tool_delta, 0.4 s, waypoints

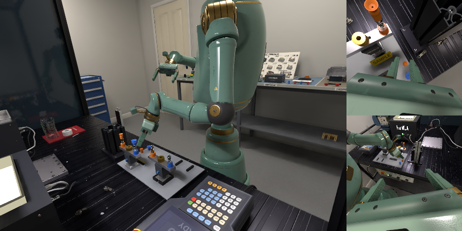R -71 154 1082, -33 53 -78, -94 -13 32, 110. L -184 381 755, -50 87 -6, -7 3 100, 27. Base. Camera 450, -3 33 94, 100 8 0

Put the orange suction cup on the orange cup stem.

R500500500 L497507509500503497500 B500500500
